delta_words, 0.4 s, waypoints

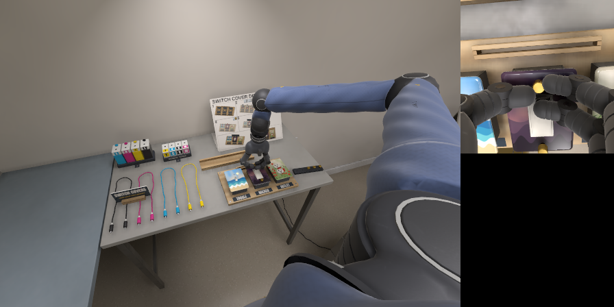R 119 718 661, -1 100 0, 99 1 16, 2, tips 0 -14 158, 15 15 160, -15 7 158. Base. Head -32 43. Camera 1639, 0 69 73, 100 0 0

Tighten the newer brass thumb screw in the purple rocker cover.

R left 3 away 1 cw 24 close 2t500506496i500494497m500498499 B500500499
